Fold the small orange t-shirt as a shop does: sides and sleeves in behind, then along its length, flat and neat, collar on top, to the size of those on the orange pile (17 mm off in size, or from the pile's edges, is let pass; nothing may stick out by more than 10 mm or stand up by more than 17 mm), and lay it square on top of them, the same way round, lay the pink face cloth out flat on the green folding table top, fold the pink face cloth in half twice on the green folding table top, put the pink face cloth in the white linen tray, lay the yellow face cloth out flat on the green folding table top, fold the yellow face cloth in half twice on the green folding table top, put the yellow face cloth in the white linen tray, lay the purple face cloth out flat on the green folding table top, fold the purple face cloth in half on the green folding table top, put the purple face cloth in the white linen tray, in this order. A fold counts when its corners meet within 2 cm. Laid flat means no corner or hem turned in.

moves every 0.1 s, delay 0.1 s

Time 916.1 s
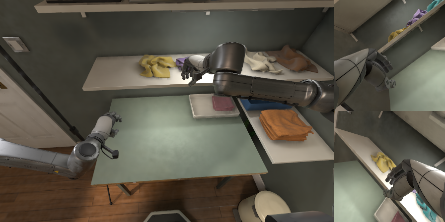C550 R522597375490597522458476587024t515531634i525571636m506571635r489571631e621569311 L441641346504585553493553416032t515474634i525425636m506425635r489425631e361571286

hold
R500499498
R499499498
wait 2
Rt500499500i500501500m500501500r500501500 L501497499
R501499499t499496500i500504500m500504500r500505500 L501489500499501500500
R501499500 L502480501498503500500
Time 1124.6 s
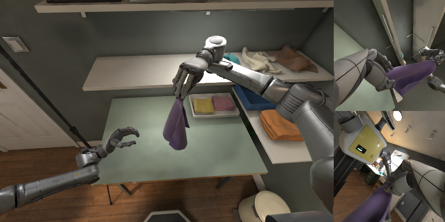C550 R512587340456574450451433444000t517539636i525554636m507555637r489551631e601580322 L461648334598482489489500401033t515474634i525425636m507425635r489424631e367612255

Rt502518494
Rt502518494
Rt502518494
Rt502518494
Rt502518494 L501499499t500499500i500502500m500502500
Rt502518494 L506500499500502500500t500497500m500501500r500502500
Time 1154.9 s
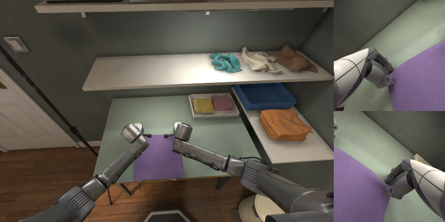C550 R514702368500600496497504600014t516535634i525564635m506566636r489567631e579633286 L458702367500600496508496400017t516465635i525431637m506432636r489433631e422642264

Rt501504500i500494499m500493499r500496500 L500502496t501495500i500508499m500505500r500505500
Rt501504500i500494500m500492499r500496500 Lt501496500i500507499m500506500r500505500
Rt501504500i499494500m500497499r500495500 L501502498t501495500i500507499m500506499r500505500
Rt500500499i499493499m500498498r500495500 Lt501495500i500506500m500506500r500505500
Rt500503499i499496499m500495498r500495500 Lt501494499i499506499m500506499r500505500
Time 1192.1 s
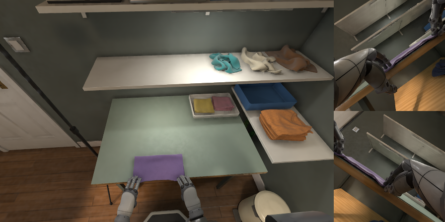C550 R516703303478557579484418555000t517540635i526554636m508555637r489551632e597640240 L460709297510570571490571431063t512489634i525410635m506409636r488410632e401636204

Rt502516495
Rt502516495
Rt502516495
Rt502516495 Lm500508499
Rt502516495 Lm500508499
Rt502516495 Lm500508498
Rt502516495
Rt502516495
Rt502516495
Rt502516495 Lm501507499
Rt502516495
Rt502516495
Rt502516495
Rt502516495 Lm500506499
Rt502516495
Rt502516495
Rt502516495
Rt502516495
Rt502516495
Rt502516495 Lm499506500
Rt502516495
Rt502516495
Rt502516495 L500502498m500505499
Rt502516495
Rt502516495
Rt502516495
Rt502516495
Rt502516495 Li500504499
Rt502516495
Rt502516495
Rt502516495 Li500504500
Rt502516495
Rt502516495
Rt502516495 Li500505500m500502500r500502500
Rt502516495 L500499500501500500500t501497499i500506500m500501500r500505500
Rt502516495 L501496502502500499500i500501500m500501500
Rt502516495 L501495504502500499500t501496500m500499500r500505500
Rt502516495 L501495504503500500500t501496500m500499500r500505500
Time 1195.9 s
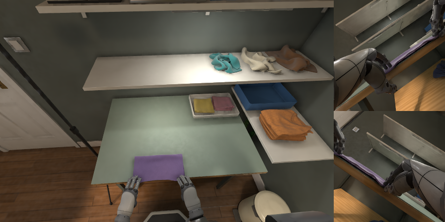C550 R516703303478557579484418555000t517540635i526554636m508555637r489551632e597640240 L461708297511569572490573432058t513486634i525413635m506411635r489414632e401637204

Rt502516495 L501495503504500500500t501496500r500505500
Rt502516495 L501495502503500499500t501496500r500505500
Rt502516495 L500495502503500499500t501496500r500505500
Rt502516495 L500494502503500500500r500505500
Rt502516495 L500495502503500500500t500497500r500505500
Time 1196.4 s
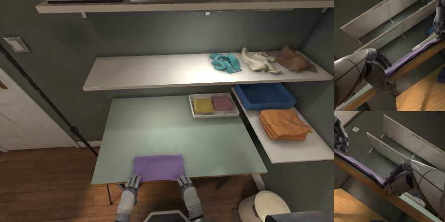C550 R516703303478557579484418555000t517540635i526554636m508555637r489551632e597640240 L461705299511564576491577436052t514480634i525412635m506410635r489422632e401637206

Rt502516495 L500495502504500499500t500497500r500506500
Rt502516495 L501496500504500499500r500506500
Rt502516495 L501497499503500500500t500497500r500506500
Rt502516495 L500499498503500500500t500497500r500506500
Rt502516495 L500499498503500499500r500506500
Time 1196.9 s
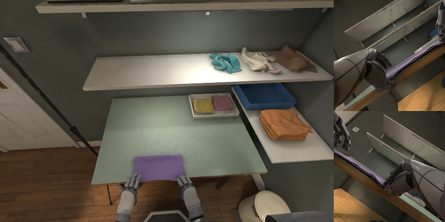C550 R516703303478557579484418555000t517540635i526554636m508555637r489551632e597640240 L461703300512559580492580441049t514476634i525412635m506410635r489431632e401637207

Rt502516495 Lt500497500r500506500
Rt502516495 Lr500506500
Rt502516495 Lt500497500r500506500
Rt502516495 Lt500497500r500506500
Rt502516495
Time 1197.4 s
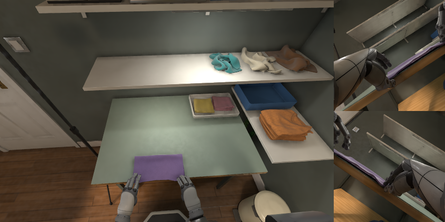C550 R516703303478557579484418555000t517540635i526554636m508555637r489551632e597640240 L461703300512558581492582443045t515472634i525412635m506410635r489441632e401638207

Rt502516495 Lt500497500
Rt502516495 Lt500497500r500504500
Rt502516495 Lr500505500
Rt502516495 Lt500497500
Rt502516495
Rt502516495 Lt500498500
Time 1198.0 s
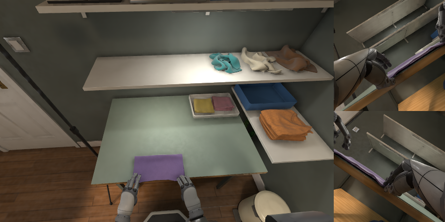C550 R516703303478557579484418555000t517540635i526554636m508555637r489551632e597640240 L461703300512558581492582443040t516468634i525412635m506410635r489448632e401638207

R500498500t502516495 L500498500t500497500
R500494501t502516495 L500494501
R500490503499500500500t502516495 L500489503t500497500e497497494
R500485505t502516495 L500485505499500501500t500497500e496496492
R500482506499500500500t502516495 L501482506498500501500
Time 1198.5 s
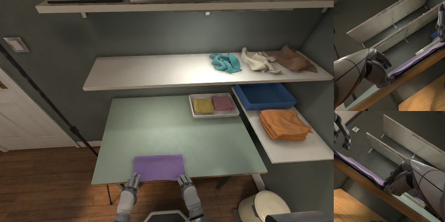C550 R516701304478558578484419556000t517540635i526553635m508555637r489551632e599640240 L461701301512558581492582443037t516464634i525412635m506410635r489449632e400637206

R500481507498500500500t502516495 L500481507498501500500t500497500
R499481508498499499500t502516495 L499481507498501500500
R500481508498499499500t502516495 L499482508498501500500t500497500
R500481509498499500500t502516495 L500482509498501500500
R500482509498498500500t502516495 L499481509498502500500t500497500
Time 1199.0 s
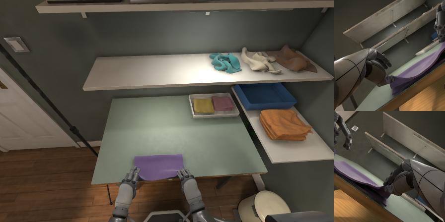C550 R516692308478561576483421559000t517540635i526553635m508555637r489551632e605637240 L461692304512561578491579439033t517460634i525412635m506410635r489449632e396634203

R499484508498498499500t502516495 L499483507498502500500t500497500
R500488505t502516495 L500488506
R500492503t502516495 L500493503500500501500t500497500
R500496501t502516495 L500496501
Rt502516495 L500498499500501500500t500501500i500501500r500492500
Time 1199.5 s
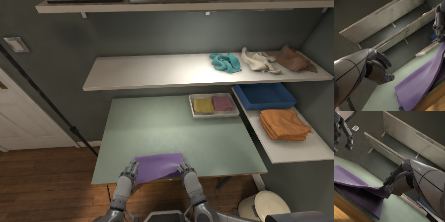C550 R516684312477564573481423561000t517540635i526553635m508554637r489551632e609634241 L461684309514564575489577437029t517456634i525412635m506410635r489449632e394633203

Rt502516495 Lt500497498i500504500m500502500r500468500
Rt502516495 Lt500499500i500502500r500490501
Rt502516495 L500500500i500505500m500505500r500507499
Rt502516495 Li500504500m500505500r500509499
Rt502516495 Li500505500m500505500r500504499
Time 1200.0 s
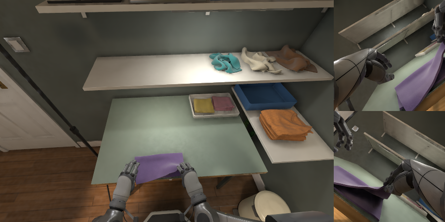C550 R516684312477564573481423561000t517540635i526553635m508554637r489551632e609634242 L461683309514564575488577437024t518454634i525415635m506412635r489431633e393632203

Rt502516495 Li500504500m500505500r500503499
Rt502516495 Li500504500m500505500r500506500
Rt502516495 Li500504500m500505500
Rt502516495 Li500504500m500505500
Rt502516495 Li500504500m500505500
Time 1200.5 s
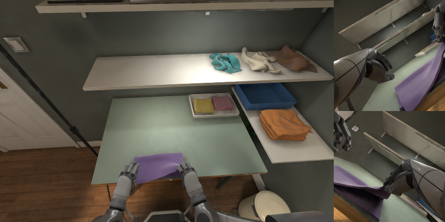C550 R516684312477564573481423561000t517540635i526553635m508554637r489551632e609634242 L461683309514564575488577437016t518454634i525422635m506421635r489444632e393632203

Rt502516495 Li500503500m500505500
Rt502516495 Li500503500m500505500
Rt502516495 Li500503500m500505500
Rt502516495 Li500503500m500505500
Rt502516495 Li500503500m500505500
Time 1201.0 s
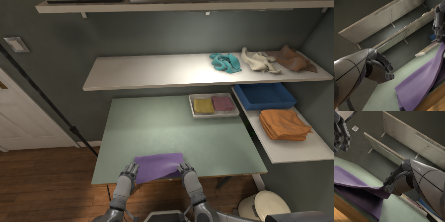C550 R516684312477564573481423561000t517540635i526553635m508554637r489551632e609634242 L461683309514564575488577437009t518454634i525428635m506429635r489445632e393632203

Rt502516495 Li500503500m500505500
Rt502516495 Li500504500m500505500
Rt502516495 Li500504500m500505500
Rt502516495 Li500504500m500505500
Rt502516495 L501499497500499500500t498509500m500498500r500492499
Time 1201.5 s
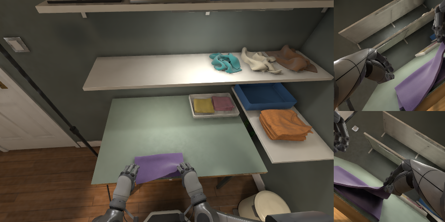C550 R516684312477564573481423561000t517540635i526553635m508554637r489551632e609634242 L461683309514564575488577437002t518454634i525433635m506437635r489445632e393632203

Rt502516495 L503500493t498513500i500497500m500493500r500488500
Rt502516495 L506500489501499500500t498514500i500493500m500490500r500485500e508501490
Rt502516495 L508501485501499500500t498513500i500490500m500489500r500487500
Rt502516495 L509502483501498499500t498511500i500490500m500490500r500489500
Rt502516495 L508503483502498499500r500493500
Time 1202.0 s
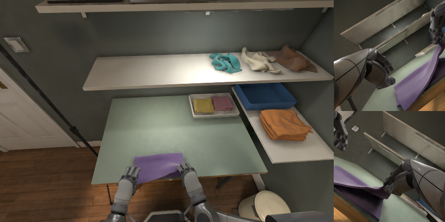C550 R516683312477564573481423561000t517540635i526553635m508554637r489551632e609634242 L463684304513564576489577437024t515469634i525429635m506429635r488429631e396632199

Rt502516495 L505504485502499500500
Rt502516495 L503505486503499500500
Rt502516495 L501508487504498499500
Rt502516495 L500513488505498500500
Rt502516495 L501516489506498500500
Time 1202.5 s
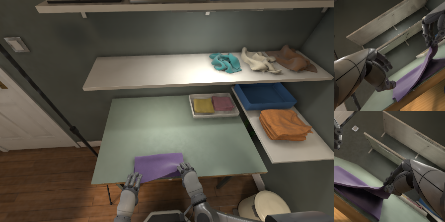C550 R516683312477564573481423561000t517540635i526553635m508554637r489551632e609634242 L465686297511560580492580441038t514476634i525422635m506422635r488422631e399633196

Rt502516495 L501517490505498499500
Rt502516495 L500518493503499499500
Rt502516495 L500519497
Rt502516495 L500519500
Rt502516495 L500518502
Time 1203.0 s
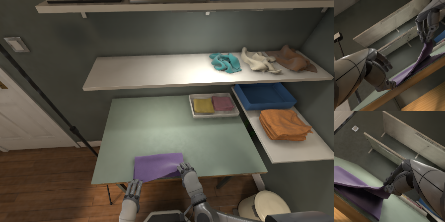C550 R516683312477564573481423561000t517540635i526553635m508554637r489551632e609634242 L465696293510553584494585447038t514476634i525422635m506422635r488422631e403636200

Rt502516495 L500515504e509506507
Rt502516495 L499508509e507504506
Rt502516495 L499503513
Rt502516495 L499501517
Rt502516495 L499500516
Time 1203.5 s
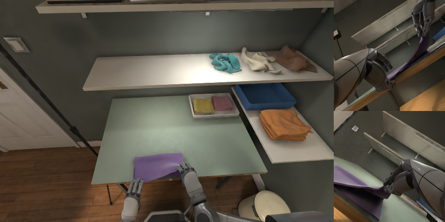C550 R516684312477564573481423561000t517540635i526553635m508554637r489551632e608634242 L465703297510553584494585447038t514476634i525422635m506422635r488422631e407639205

Rt502516495 L499497510
Rt502516495 L499494504
Rt502516495 L499491501
Rt502516495 L500492499
Rt502516495 L500496499
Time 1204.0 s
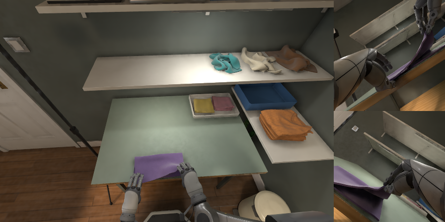C550 R516684312477564573481423561000t517540635i526553635m508554637r489551632e608634242 L465701302510554584494584447038t514476634i525422635m506422635r488422631e406640207

Rt502516495 L500498499501500500500
Rt502516495
Rt502516495
Rt502516495 L500498500
Rt502516495 L500494501
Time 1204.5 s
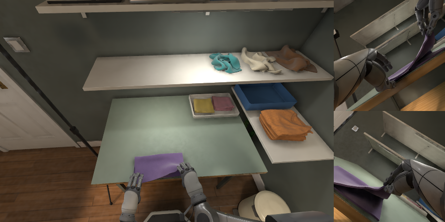C550 R516684312477564573481423561000t517540635i526553635m508554637r489551632e608634242 L465700302510553584494585447038t514476634i525422635m506422635r488422631e406639207

Rt502516495 L500492502
Rt502516495 L500491503
Rt502516495 L500492504
Rt502516495 L499494504
Rt502516495 L499495504
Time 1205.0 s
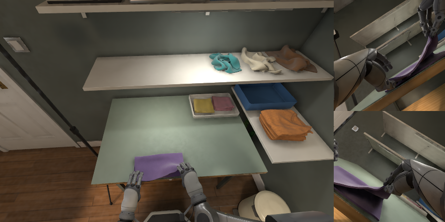C550 R516684312477564573481423561000t517540635i526553635m508554637r489551632e608634242 L465696303510553584494585447038t514476634i525422635m506422635r488422631e404639206

Rt502516495 L500496504
Rt502516495
Rt502516495 L500499500
Rt502516495
Rt502516495
Rt502516495
Rt502516495 L500500499499500500500t501495500i500502500m500503500r500503500
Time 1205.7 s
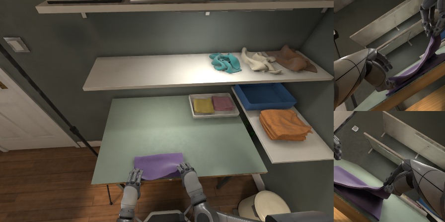C550 R516684312477564573481423561000t517540635i526553635m508554637r489551632e608634242 L464695305510553584494585447038t514476634i525422635m506422635r488422631e404639207

Rt502516495 L499502498497500500500t501494500i500504500m500505500r500505500
Rt502516495 L499503497496500501500t501494500m500505500r500505500
Rt502516495 L499503497496500501500t501495500i500504500m500505500r500505500
Rt502516495 L499503498496500500500t501496500i500504500m500505500r500505500
Rt502516495 L499503498496500500500t501496500i500504500m500505500r500505500
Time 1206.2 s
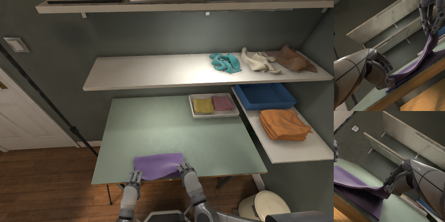C550 R516684312477564573481423561000t517540635i526553635m508554637r489551632e608634242 L464696304509558581493581442025t515469634i525427635m506429635r488428631e403638205

Rt502516495 L499503498496500500500t501496500i500504500m500505500r500505500
Rt502516495 L499501498t501496500i500504500m500505500r500505500
Rt502516495 Lt501496500i500504500m500505500r500505500
Rt502516495 L500500499t501496500i500504500m500505500r500505500
Rt502516495 Lt501496500i500504500m500505500r500505500
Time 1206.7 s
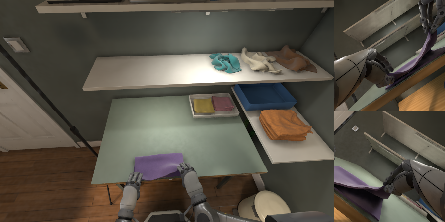C550 R516684312477564573481423561000t517540635i526553635m508554637r489551632e608634242 L464698304509562578494579439011t516463634i525433635m506437635r489436631e403637204

Rt502516495 Lt501496500i500504500m500505500r500505500
Rt502516495 Lt501496500i500504500m500505500r500505500
Rt502516495 Lt501496500i500504500m500505500r500505500
Rt502516495 Lt501495500i500505500m500506499r500505500
Rt502516495 Lt501494500i500505500m500507499r500505500
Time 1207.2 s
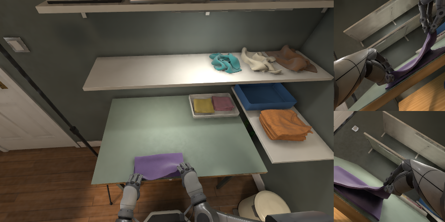C550 R516684312477564573481423561000t517540635i526553635m508554637r489551632e608634242 L464698304509562578494579439002t517459635i525439635m506443636r489444632e403637204

Rt502516495 Lt501497499i500506500
Rt502516495 Li500507499m500504498
Rt502516495 Li499508498
Rt502516495 L498496500t502489497i499504498m500505497
Rt502516495 L496493502500501501500t502484496i498504498m499506497
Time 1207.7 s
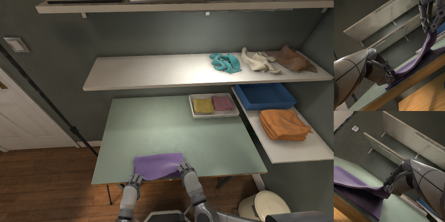C550 R516684312477564573481423561000t517540635i526553635m508554637r489551632e608634242 L464698304509562578494579439001t516462636i526445636m507444637r489448632e403637204

Rt502516495 L495489504499502501500t503480494i498506497m499508496e492496496
Rt502516495 L494485505499502500500t502481494
Rt502516495 L494484505499502500500t502482494
Rt502516495 L494483506499503500500t502482494
Rt502516495 L494483507t502482494
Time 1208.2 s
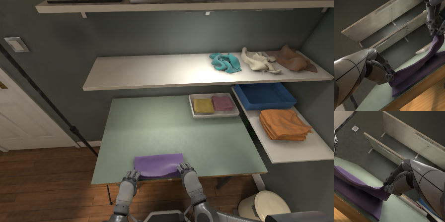C550 R516683312477564573481423561000t517540635i526553635m508554637r489551632e609634242 L461691306511563576491577437000t517460636i525443636m507444637r489448632e398635203

Rt502516495 L496483507500502500500t502482495m499508497
Rt502516495 L497487505500502500500t502482495
Rt502516495 L499490503t502482494
Rt502516495 Lt502483494
Rt502516495 L500498499500500500500t502483494
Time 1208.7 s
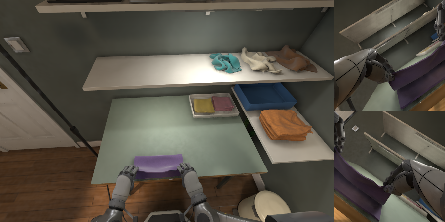C550 R516683312477564573481423561000t517540635i526553635m508554637r489551632e609634242 L459684309514564576489577437000t517459636i525443636m506444638r489448632e393632203

Rt502516495 Lt502482494
Rt502516495 Lt502482494
Rt502516495 L500499500t502482494
R500495500499499500500t502516495 L500495501500501500500t502482494
R500490502t502516495 L499491501t502482494
R501485503499498500500t502516495 L499485501499502500500t502482494
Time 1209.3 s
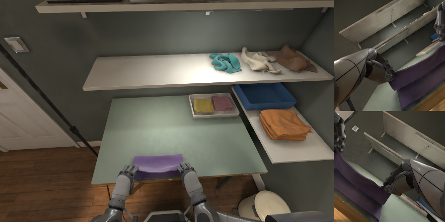C550 R516683312477564573480423561000t517540635i526553635m508554637r489551632e609634242 L459683310514564575488577437000t517459636i525443636m506444638r489448632e393632203

R501481503499497500500t502516495 L500481502499503500500t502482494
R500479502500497500500t502516495 L500479502499503500500t502482494e495494494
R500479502500497500500t502516495 L499479501499503500500t502482494
R501479502500497500500t502516495 L499478500500503500500t502482494
R501479501500497500500t502516495 L500478500500503500500t502482494
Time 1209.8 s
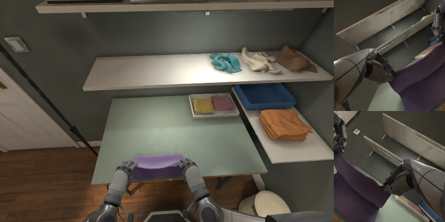C550 R516673314473566571477425562000t517540635i526553635m508554637r489551632e614630243 L459673311518566573485575436000t517459636i525443636m506444637r489448632e389629200

R500478501500497500500t502516495 L500479501500502500500t502482494
R500478501500498500500t502516495 L500479500500502500500t502482494
R501479500500498500500t502516495e509493505 L500478499500503500500t502482494
R500479499499497500500t502516495 L499478499500503500500t502482494
R500477499500497499500t502516495 L500477499500502500500t502482494
